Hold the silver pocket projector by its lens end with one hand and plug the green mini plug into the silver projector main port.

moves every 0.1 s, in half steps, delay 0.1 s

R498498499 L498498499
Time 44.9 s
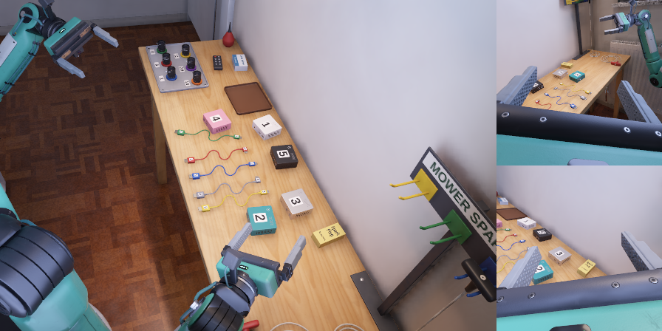C549 R530673355550507586580460456110e460750298 L423659463583506445445528421110e320718455

R498492499 L498492499
R497478498e502482501 L496480499e500482500
R497462498e499464502 L496462499e500464500
R496450499e502454501 L497452498e502454501
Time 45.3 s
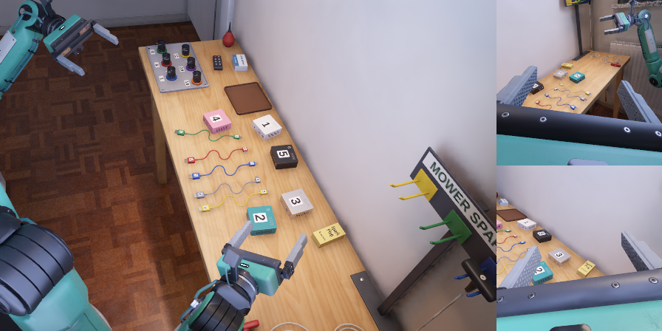C549 R530669355550507586580460456110e461749298 L423656463583506445445528421110e320717455

R497450498e506456499 L497452498e502454501
R498456499e502458501 L498456499e502458501
R498468499e490464503 L497468500e500464497
L497484500
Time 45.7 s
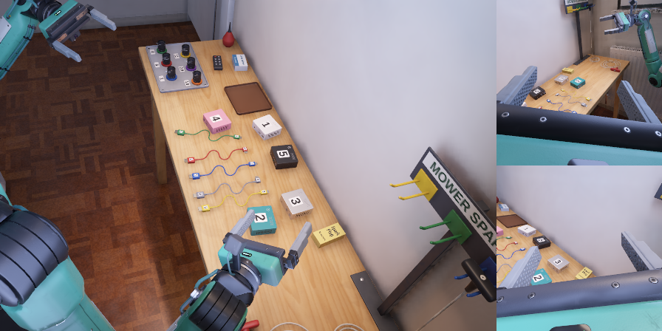C549 R530660355550507586580460456110e461739298 L423646463583506445445528421110e320707455

hold
hold
hold
hold
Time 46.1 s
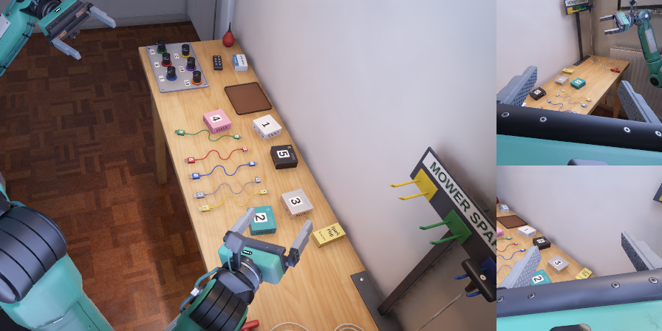C549 R530659355550507586580460456110e460737298 L423646464583506445445528421110e320704455

R505514516495504506483
R517536536489508514500 L497498498
R525556552484510523500
R531566562481512528500
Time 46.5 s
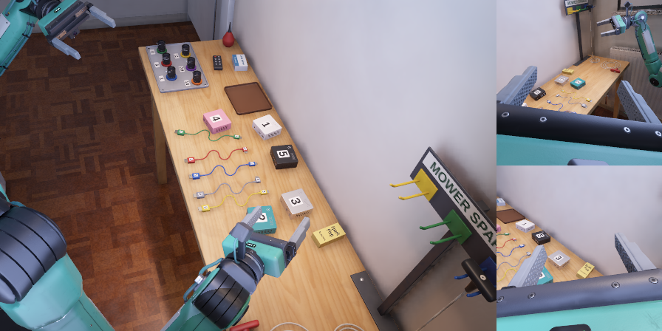C549 R533665360553515584582464455093e460737298 L422645463583506445445528421110e320704455

R531570567480512530500e534490519
R531572567478514531500e538488527
R531572567478516531500e539488535
R531570564481516528500e539488541
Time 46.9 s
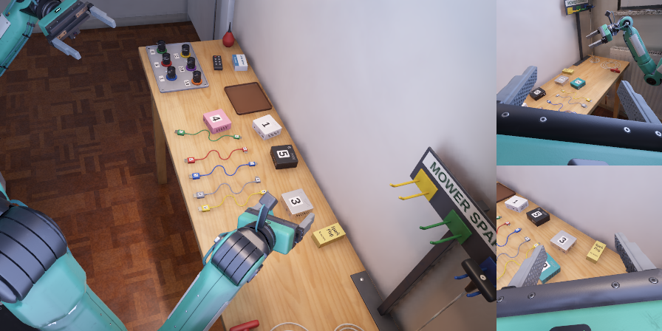C549 R540681375554540574584476452093e467735302 L423645463583506445445528421110e320704455

R533570566484518528500e535490550
R533568569484522528500e530490559
R533564569486526525500e529488560
R531562567490530523500e541480535
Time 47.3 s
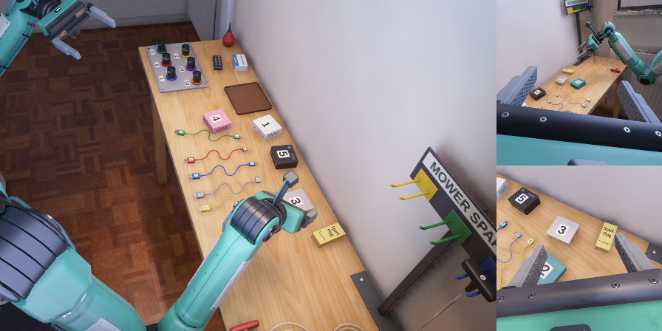C549 R548696391553560560580487442093e474732312 L423645463583506445445528421110e319704455

R533560566493532522500e555466510
R532556560493532519500e562456505
R533554559494534518500e563452513
R532552560497536518500e559454528
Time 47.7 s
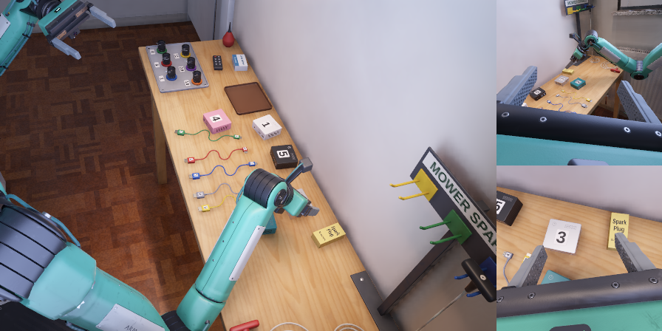C549 R555710405555572543566495425093e484726317 L423645463583506445445528421110e319704455

R532552560498536516500e554454542
R530550556496534515500e549452548
R524538544497526513500e539460545
R517526531500520510500e523472538
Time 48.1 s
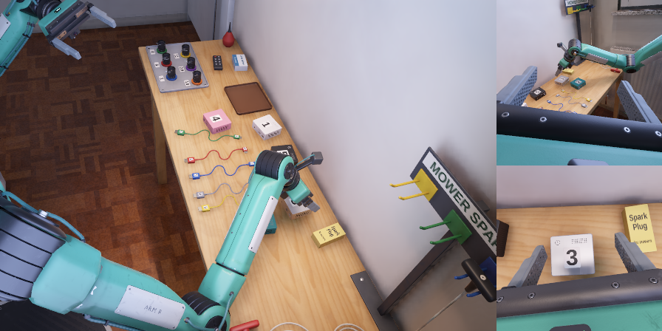C549 R562722419554580526545498411093e496716325 L423645463583506445445528421110e319704455

R506512515501510506500e512486524
Re504494511
R497498500500500500500
hold
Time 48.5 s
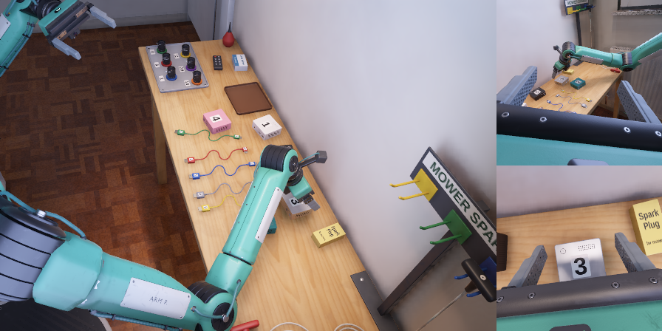C549 R564724422553582522539500408093e499712329 L423645463583506445445528421110e319705455

R496498499
R490504503500498500500e501498498
R485514503e505496494
R488528503e508492486
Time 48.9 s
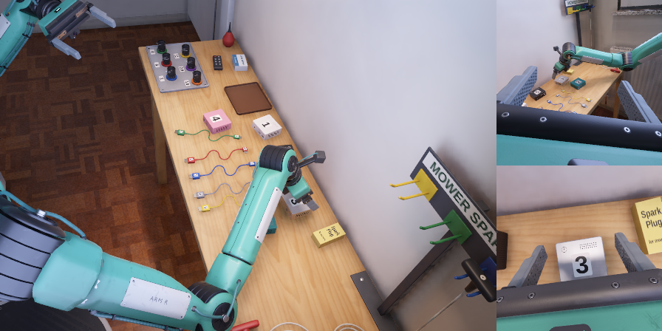C549 R563726422553582522539500408093e499712329 L423645463583506445445528421110e319704455

R494538501e512488481
R500536497e513486483
R498532499e514486485
R498522499e511486489
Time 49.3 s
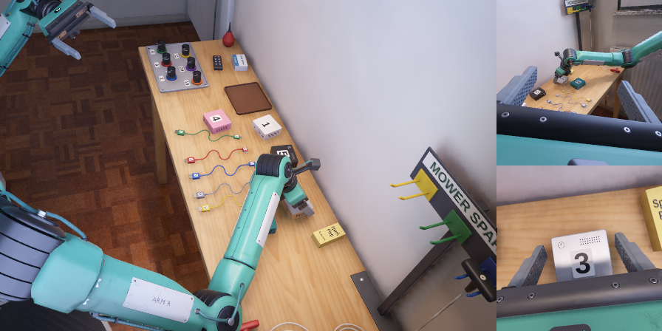C549 R562735423553582522539499408093e503709324 L423645463583506445445528421110e319705455

R497514498e508488493
hold
hold
hold
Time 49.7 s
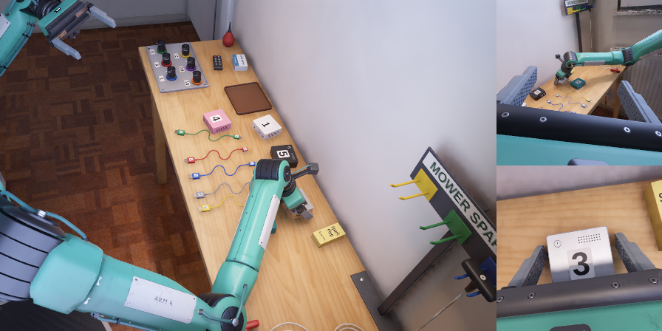C549 R562737422553582522539500408093e504707322 L423645463583506445445528421110e319704455

hold
hold
R496494499
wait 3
R498496499500500500462
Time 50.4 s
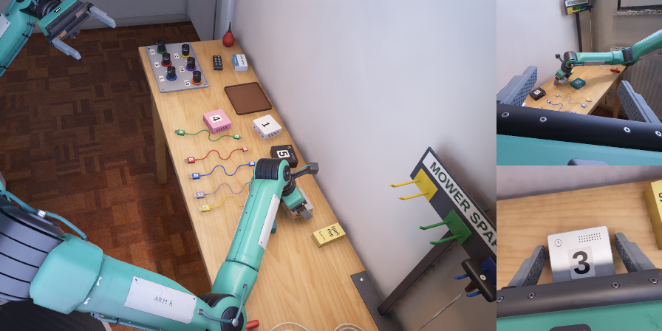C549 R562737422553582522539500408093e504707322 L423645463583506445445528421110e319704455

hold
hold
hold
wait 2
R496484499502488501500e515480487
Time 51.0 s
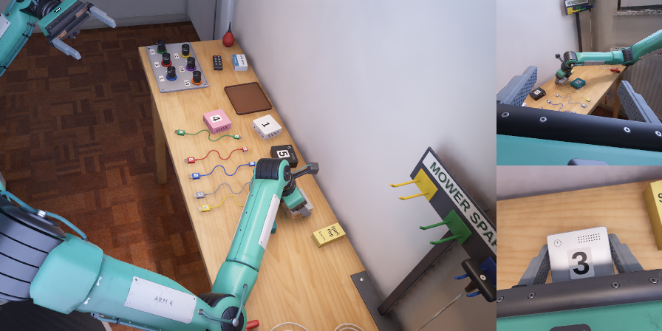C549 R562736422553582522539500408075e504707322 L423645463583506445445528421110e319704455

R494470498500478503500e529460472
R493456492499470502500e532456469
R489446494499464502500
R482444491498464503500
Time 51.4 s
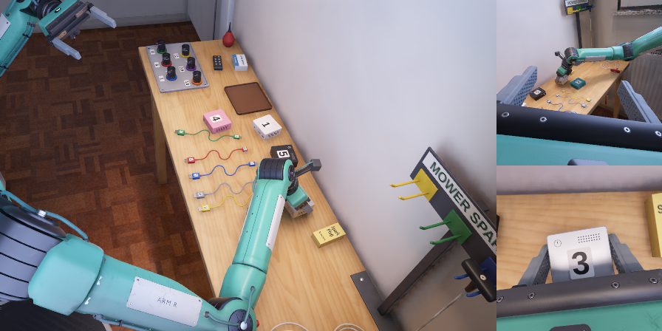C549 R561730422547583531555500417075e510699315 L423645463583506445445528421110e319705455

R473448486498464503500
R459462478499462502500
R446476471499462502500
R440486469499464502500
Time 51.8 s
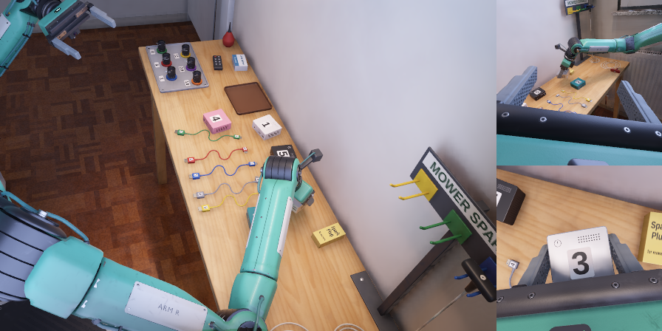C549 R555722419537584540574499433075e512693307 L423645463583506445445528421110e319705455

R437492467498464503500
R436496465498464503500
R434496467499462502500
R434496467499462502500e498464450
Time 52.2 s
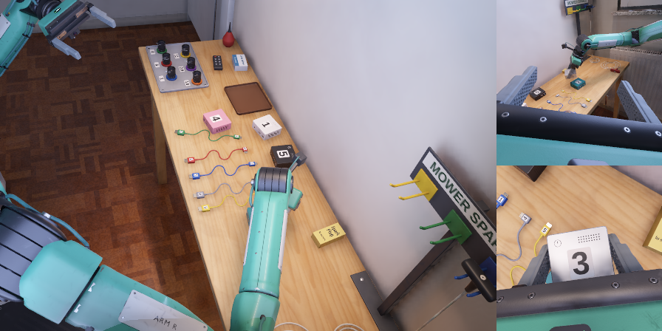C549 R542720412524585548589500455075e513685294 L423645463583506445445528421110e319705455

R437498467499464502500
R436498465500464500500
R436498465500464500500
R434498464500462500500
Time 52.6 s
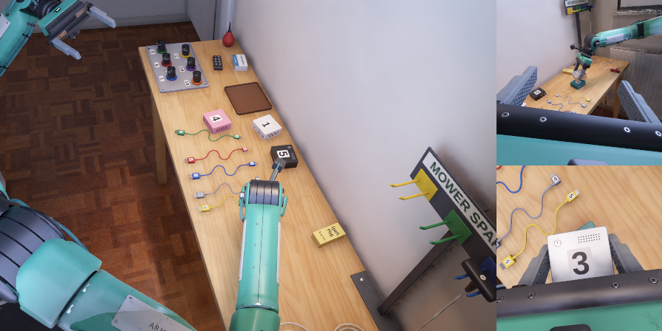C549 R527720404508585553599500485075e513672281 L423645463583506445445528421110e319704455

R436498465500462500500e490482470
R436500465499462502500
R437502467500464503500
R440506469502464501500
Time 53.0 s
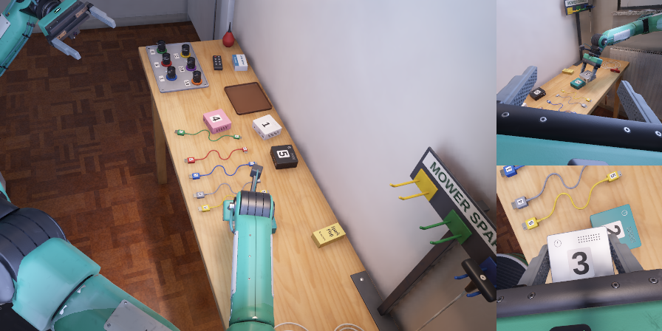C549 R515720397495585553600500510075e511670275 L423645463583506445445528421110e319705455

R448514472502464501500
R462526478502462501500
R474536485502462501500
R486542492502464501500
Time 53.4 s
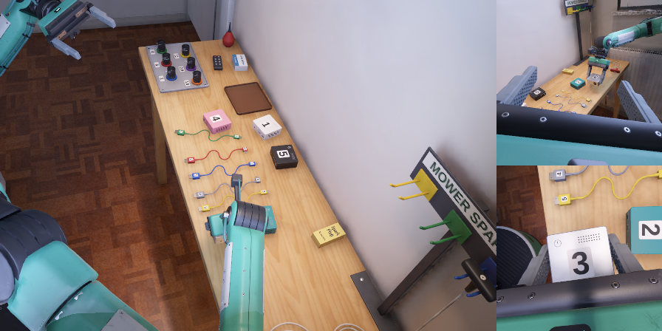C549 R505724392480584551593500537075e507675271 L423645463583506445445528421110e319705455

R492542494502464501500
R495536494502464501500
R495528496502464501500
R497516498502468501500
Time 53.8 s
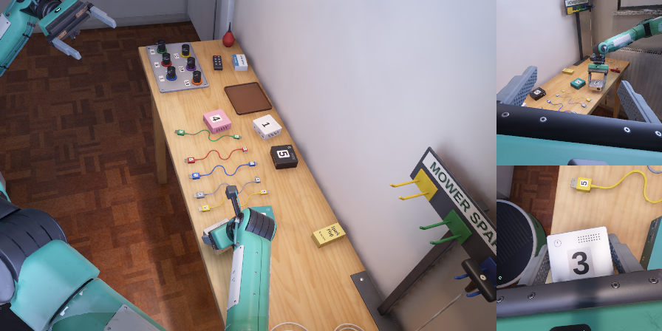C549 R503734390466583544579500561075e509675274 L423645463583506445445528421110e320705455

R497506498502474501500
R497500498502486501500
hold
R497500498
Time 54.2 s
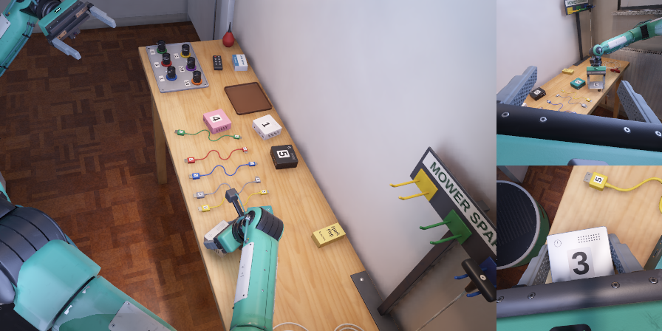C549 R503736390457582539566500575075e510678278 L423645463583506445445528421110e319705455

hold
R498496499500500500500
hold
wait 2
R497498498500500500511
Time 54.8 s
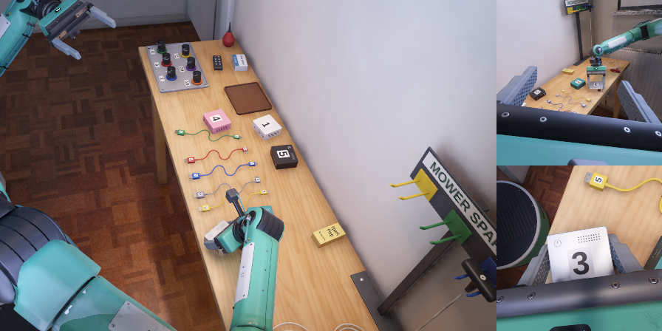C549 R503736390457582539566500575075e510678278 L423645463583506445445528421110e319705455

hold
hold
hold
hold
R498488499498500499500
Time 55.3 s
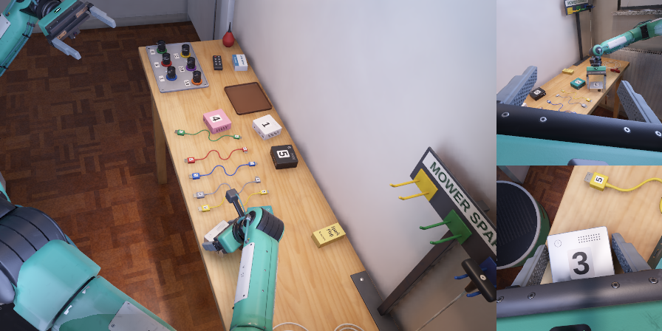C549 R503736390457581539566500575086e510678278 L423645463583506445445528421110e319705455

R496476499
R496462499
R497450498
R499442502500510500500
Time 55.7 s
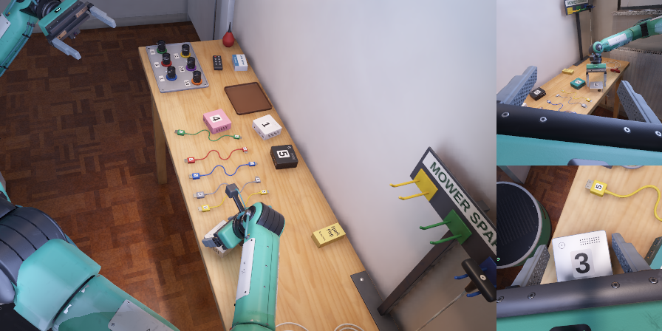C549 R503731390457582538566500575086e511675278 L423645463583506445445528421110e319705455

R496442505500520500500
R498450516500528500500
R502458530500534500500
R505468542501538498500
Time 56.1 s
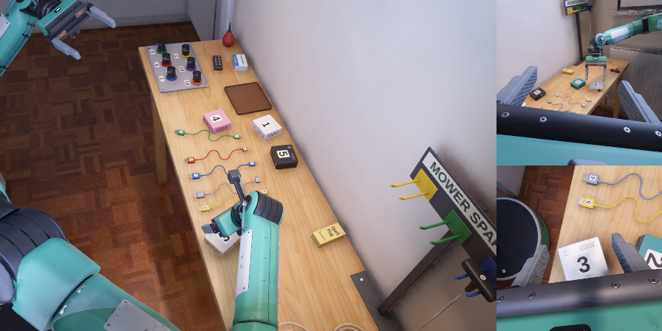C549 R503718394466582545580500560086e512668277 L423645463583506445445528421110e319705455

R506478548501538498500
R506486551500538500500
R506490551500540500500
R505494552501540498500
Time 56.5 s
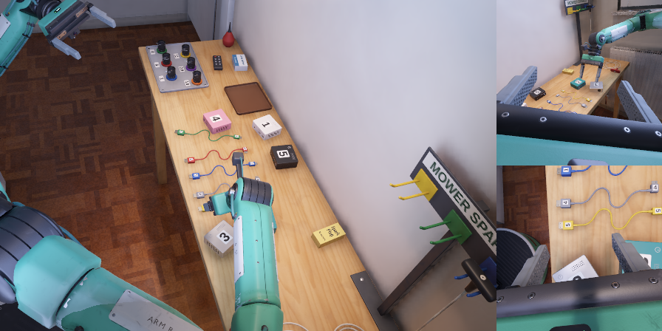C549 R505716404478582552593501538086e515664281 L423645463583506445445528421110e319705455

R504496554501538498500
R506496555500538500500
R507496553500538500500
R506498555500538497500
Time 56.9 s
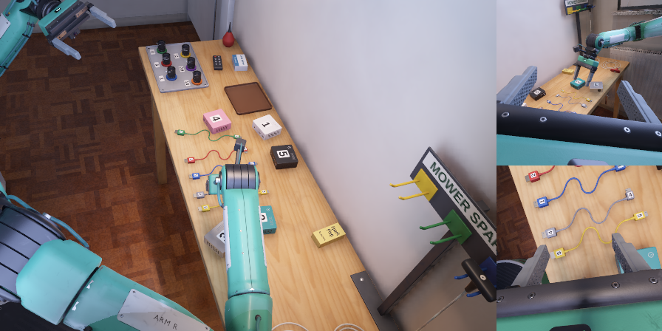C549 R506715416494583556600501510086e515678291 L423645463583506445445528421110e320704455

R504496554500538497500
R504496554501538498500
R504496554500538500500
R504498554500540500500
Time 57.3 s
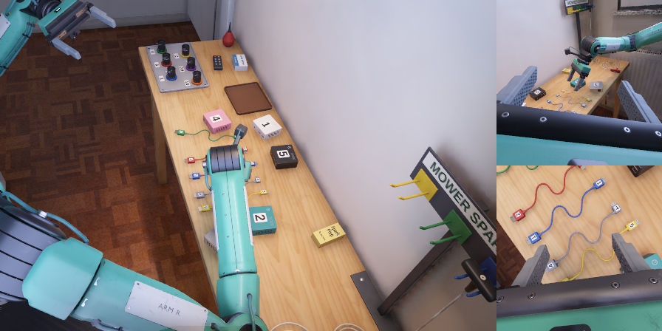C549 R508715429510583555598500481086e513692306 L423645463583506445445528421110e319704455

R504496554501538498500
R505496552500538497500
R505496552498538499500
R504496554500538500500
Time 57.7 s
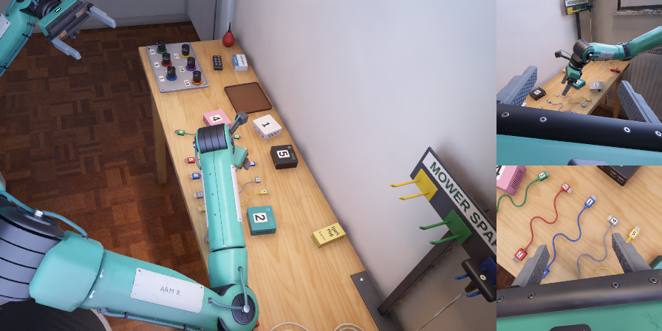C549 R509714441526583549588500453086e509700324 L423645463583506445445528421110e319704455

R506496555500538500500
R504498554501538498500e482498585
R505496552501538498500e494476579
R508496552500538500500e500462578
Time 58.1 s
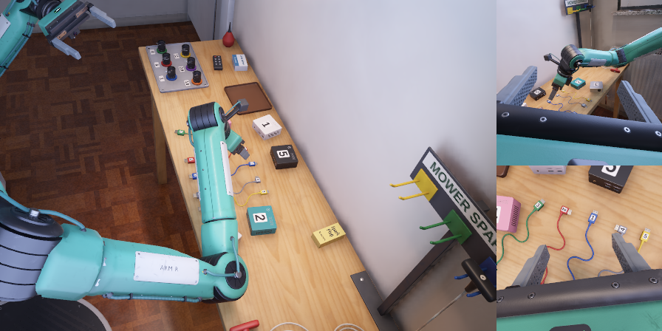C549 R510715453539583540571500430086e504703343 L423646463583506445445528421110e319705455

R506496551500538500500e498456577
R505496552500538500500e493456578
R505498552500538500500e489454580
R505502552501538498500e484452579
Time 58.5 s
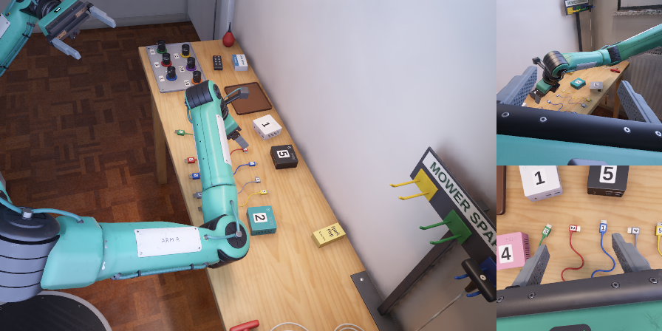C549 R512714465548584526548500412086e504694359 L422645463583506445445528421110e319704455

R506506551501536498500e478452581
R505512549500536500500e470454578
R504520546500536500500e465456574
R505526542502538501500e458458577
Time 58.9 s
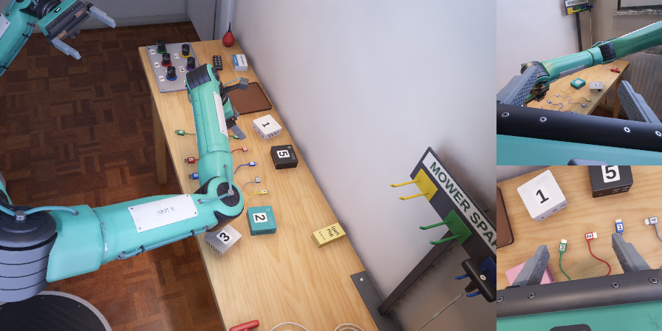C549 R514717477554584511521499402086e499683376 L422645463583506445445528421110e319704455

R505532539502538501500e448460576
R504528531501534498500e447466565
R501520521501528498500e450472558
R500510510502516501500e466484537
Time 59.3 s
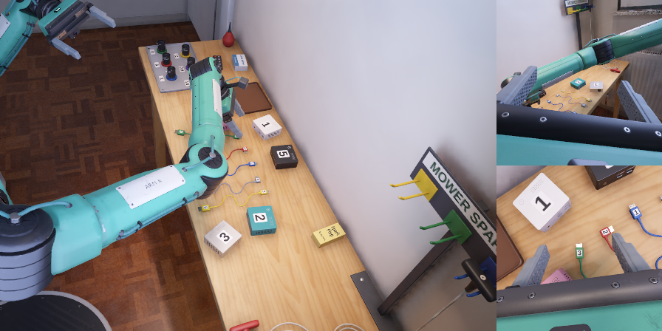C549 R515724485555584496494499400086e490675391 L422646464583506445445528421110e319704455

hold
R498498496500500500500
hold
R498498499
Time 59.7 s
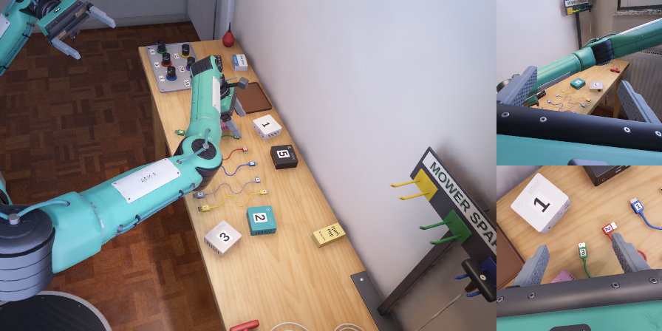C549 R515725486554584494489500401086e486673395 L422645463583506445445528421110e319705455

hold
R497502498500500500460
R491510498500500500460
R487518497500498500460
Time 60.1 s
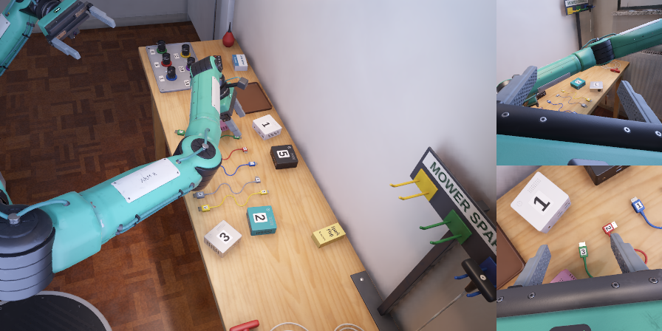C549 R515726486554584494489500401071e486673395 L422645463583506445445528421110e319705455

R487520497503498500463
R490522497
R494530498500500500500
R497534498
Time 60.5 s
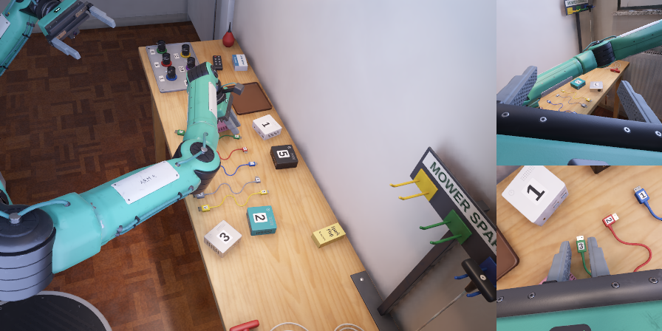C549 R512731486554584495490501401023e485675395 L422645463583506445445528421110e319704455

R500528497
R498520499
R498514496
R498508496
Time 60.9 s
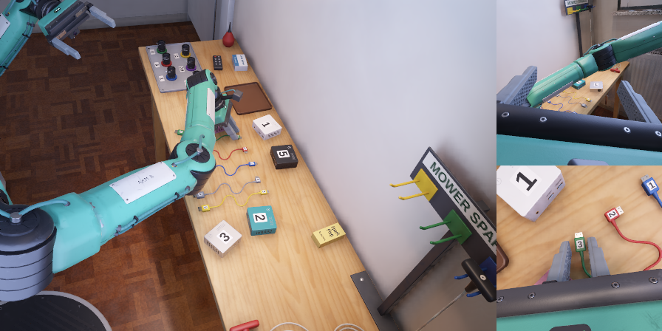C549 R512738486554584494490500401023e483678396 L422645463583506445445528421110e319704455

hold
hold
R498500499500500500477
hold
R500500497
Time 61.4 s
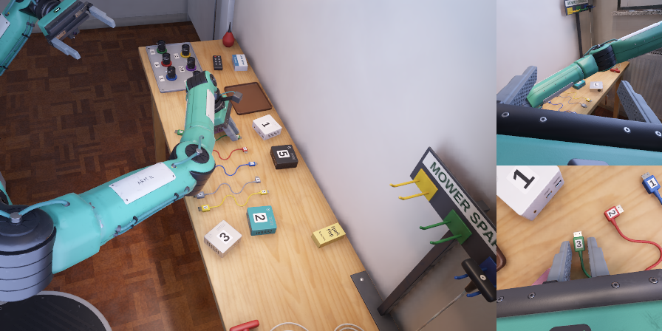C549 R512738486554584494490500401014e482678396 L422645463583506445445528421110e319704455

hold
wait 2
R497488498500490503500 L500498497500500500483
R492474497500480503500
R491458498500476503500
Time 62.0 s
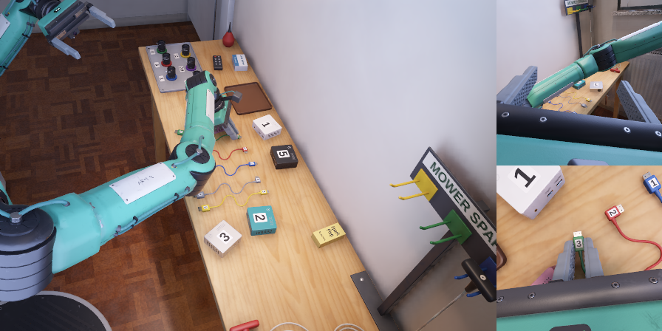C549 R512737486554584496493500400013e484678395 L422646464583506445445528421100e319705455

R487448497499472504500
R482432497499470504500
R481420495499470504500
R478406493499470504500
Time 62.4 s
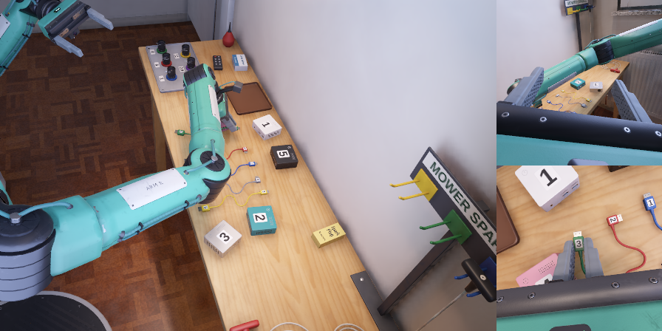C549 R509726486552585507514500401013e493675388 L422645463583506445445528421093e319705455

R475398493499470504500
R475394493499470504500
R476394492499470504500
R482398481498470503500
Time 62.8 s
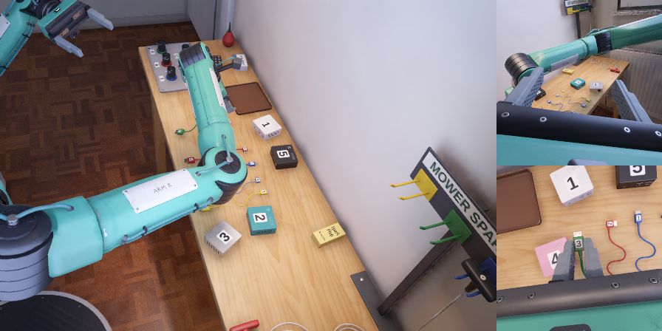C549 R504705485546587519536501407013e500667383 L422645463583506445445528421093e319705455

R489402469498470503500 L501500496
R499412456498470503500 L515514484502500504500
R506424446498470503500 L530528470502500507500
R516438434498470503500 L544542456504500511500
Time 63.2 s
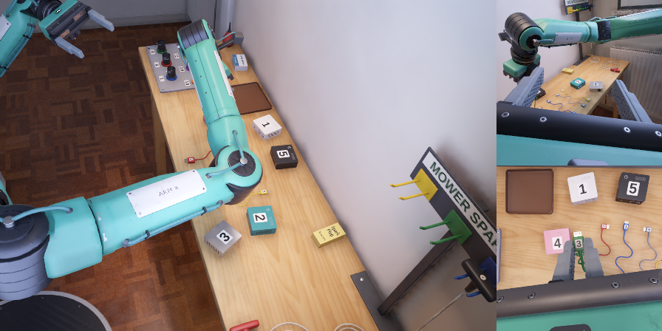C549 R502684479540588527557500418013e508658376 L424647462583507445445528421093e320705455

R524448423498468503500 L555554449505500514500
R533462412498468503500 L558556444503500515500
R541476405499470502500 L558556444503500515500
R544484400499470502500 L557558446503500515500
